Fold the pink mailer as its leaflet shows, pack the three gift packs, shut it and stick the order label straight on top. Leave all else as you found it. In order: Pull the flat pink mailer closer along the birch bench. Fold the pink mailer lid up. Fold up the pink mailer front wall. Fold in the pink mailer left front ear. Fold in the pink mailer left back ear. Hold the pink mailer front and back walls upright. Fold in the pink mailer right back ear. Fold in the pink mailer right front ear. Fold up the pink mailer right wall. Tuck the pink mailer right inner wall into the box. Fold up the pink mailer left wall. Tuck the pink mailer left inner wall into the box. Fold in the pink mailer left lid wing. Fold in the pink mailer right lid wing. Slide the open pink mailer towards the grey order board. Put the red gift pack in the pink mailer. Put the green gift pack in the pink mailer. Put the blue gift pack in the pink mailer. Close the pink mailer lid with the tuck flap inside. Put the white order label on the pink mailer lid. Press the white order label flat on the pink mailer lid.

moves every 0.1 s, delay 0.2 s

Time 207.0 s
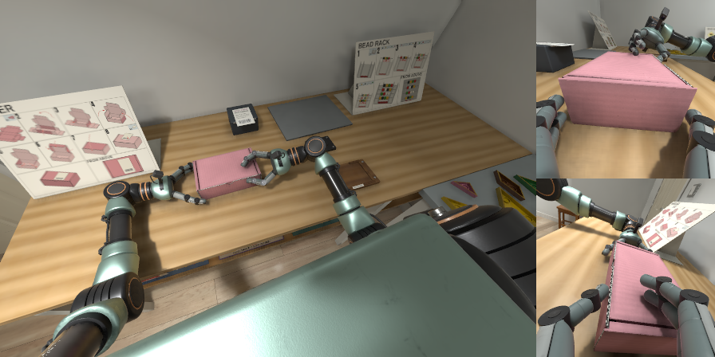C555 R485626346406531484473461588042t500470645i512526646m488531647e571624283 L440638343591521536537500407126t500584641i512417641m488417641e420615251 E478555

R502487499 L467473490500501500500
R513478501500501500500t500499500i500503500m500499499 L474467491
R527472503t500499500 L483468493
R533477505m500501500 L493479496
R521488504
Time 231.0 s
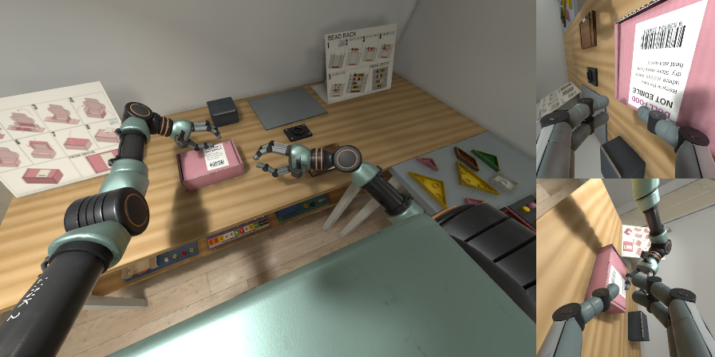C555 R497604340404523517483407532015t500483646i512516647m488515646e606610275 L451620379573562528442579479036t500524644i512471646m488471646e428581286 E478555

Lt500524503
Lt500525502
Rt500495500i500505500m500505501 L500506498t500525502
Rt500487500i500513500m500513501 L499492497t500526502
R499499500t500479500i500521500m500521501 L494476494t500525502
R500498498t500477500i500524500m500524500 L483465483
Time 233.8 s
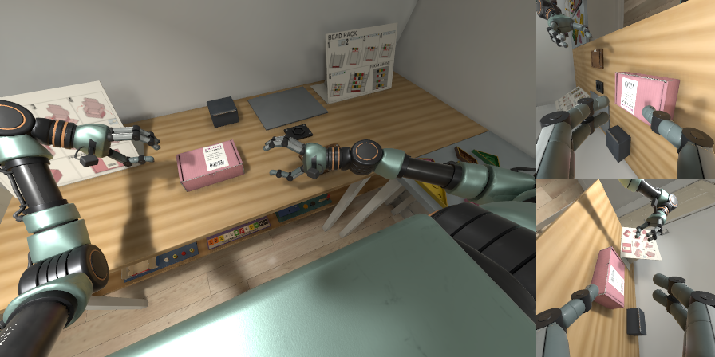C555 R505599336404523517483407532069t500456646i512543647m488543647e628571286 L421593339574562528442579478042t500530645i512471646m488471646e406600261 E478555

L522507508
L527510511
L526509511
L526509511
L526509510
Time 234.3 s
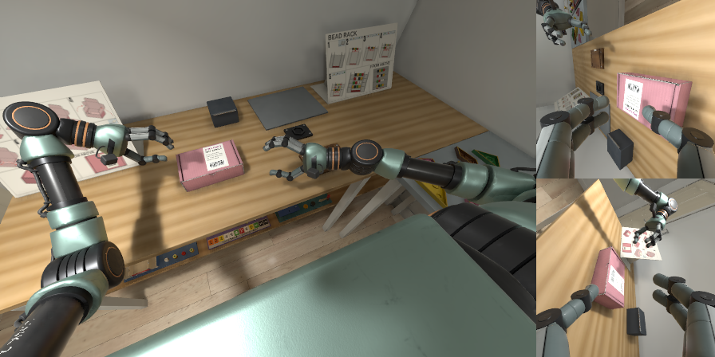C555 R505599336404523517484407532069t500456646i512543647m488543647e628571286 L431597343574562528442579478042t500530645i512471646m488471646e415602264 E478555

L526509510
L525509510500501500500
L525510511
L525510511
L525510510
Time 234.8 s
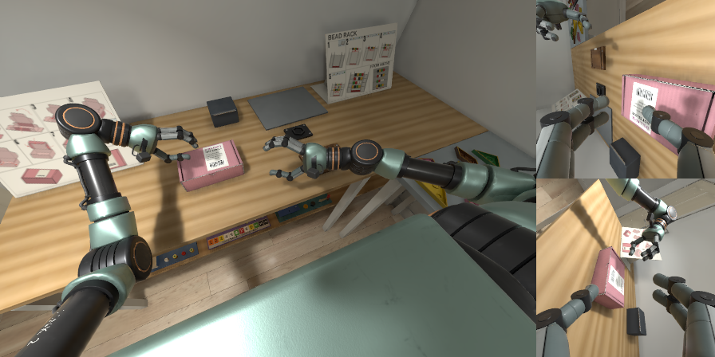C555 R505599336404523517484407532069t500456646i512543647m488543647e628571286 L445603350574562527442579479042t500530645i512471646m488471646e427604268 E478555

L525513509
L527524511
L528535511
L518534507
L507526501
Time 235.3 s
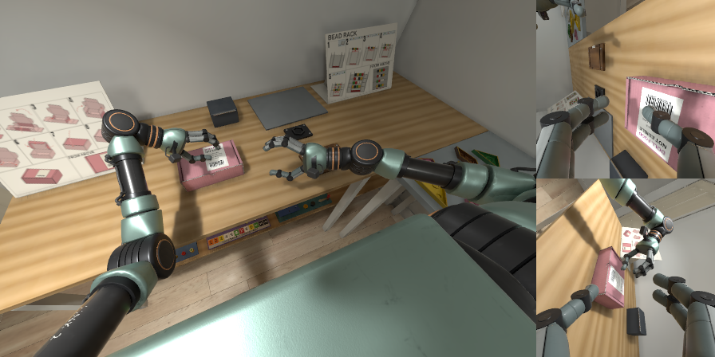C555 R505599336404523517484407532069t500456646i512543647m488543647e628571286 L459614356574562527442579479042t500530645i512471646m488471646e439606270 E478555

L499515499
hold
R500499499 L500500499t500507502
L499493501t500509502
L495485510t500510502
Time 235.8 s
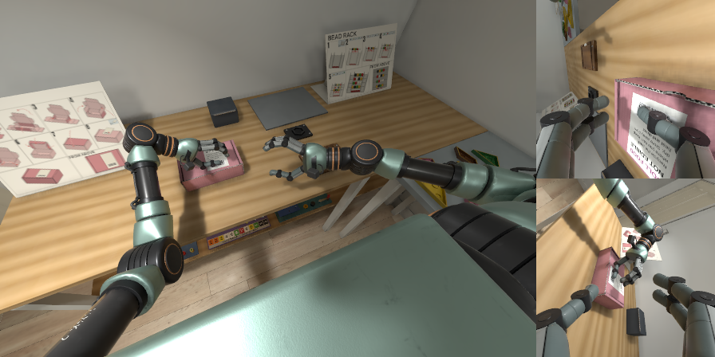C555 R505599336404523517483407532069t500456646i512543647m488543647e628571286 L461621357574562527442579479036t500524644i512471646m488471646e441607269 E478555

L491483518
L490495519t500501500
L492511516t500498500
L495515509
L498512502t500499500
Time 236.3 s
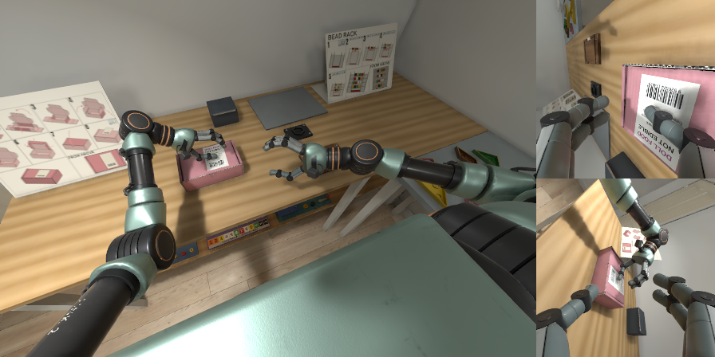C555 R505599336404523517484407532069t500456646i512543647m488543647e628571286 L457619365574562527442579479043t500531645i512471646m488471646e436600274 E478555

L500509499
Lt500507502
Lt500510503
Lt500512503
Lt500514503
Lt500516503
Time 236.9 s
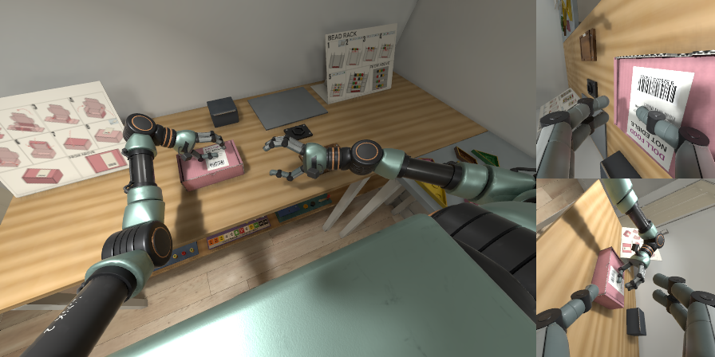C555 R505599336404523517484407532069t500456646i512543647m488543647e628571286 L457621366574562527442578479034t500522643i512471646m488471646e436600275 E478555

L501502499t500517504
L500490499t500518504
L497475497t500518503
L484462490t500515502
L471456480t500499500
L462463471t500491499
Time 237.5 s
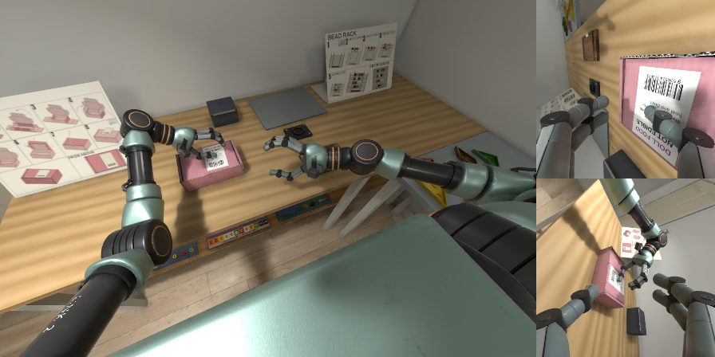C555 R505599336404523517484407533069t500456646i512543647m488543647e628571285 L456614365574562527442579478051t500539647i512471646m488471646e434598275 E478555

L459472465t500489498
L458479463
L458483462
L457484461
L460485463t500499500
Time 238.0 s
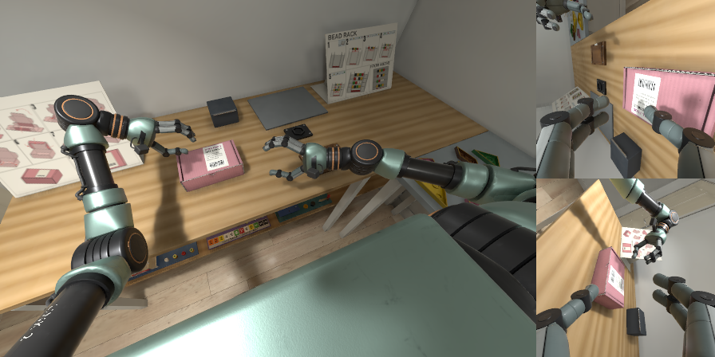C555 R505599336404523517483407532069t500456646i512543647m488543647e628571286 L435598349573562528442579479043t500531645i512471646m488471646e417601268 E478555

L474490475
hold
hold
hold
L500499499
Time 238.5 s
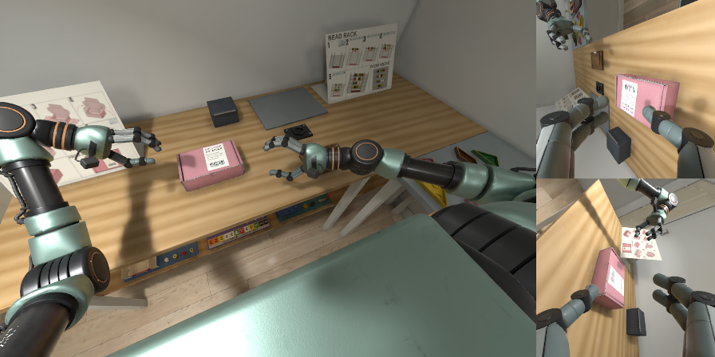C555 R505599336404523517483407532069t500456646i512543647m488543647e629571286 L422594337574562527442579479042t500530645i512471646m488471646e407601261 E478555

hold
hold
hold
hold
hold
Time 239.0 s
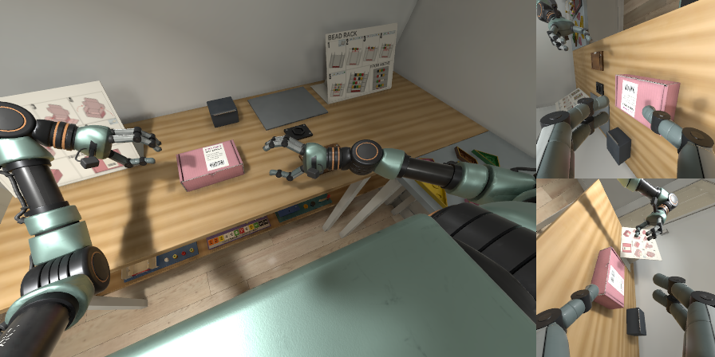C555 R505599336404523517483407532069t500456646i512543647m488543647e628571286 L422594337574562527442579479042t500530645i512471646m488471646e407601261 E478555

hold
hold
hold
hold
hold
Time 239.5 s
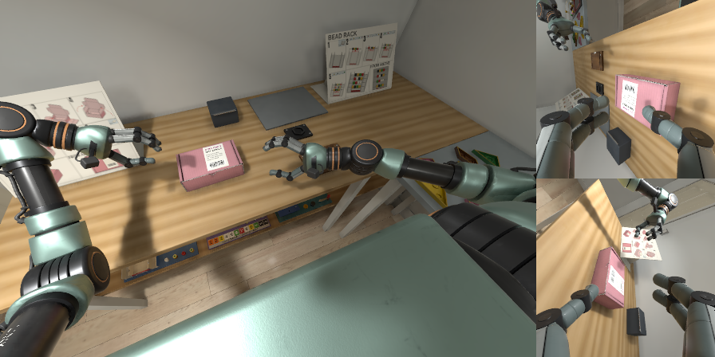C555 R505599336404523517483407532069t500456646i512543647m488543647e628571286 L422594337574562527442579479042t500530645i512471646m488471646e407601261 E478555

hold
hold
hold
hold
hold
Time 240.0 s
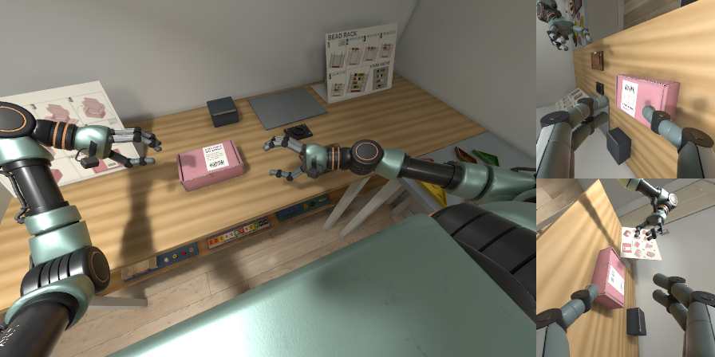C555 R505599336404523517483407532069t500456646i512543647m488543647e628571286 L422594337574562527442579479042t500530645i512471646m488471646e407601261 E478555

done
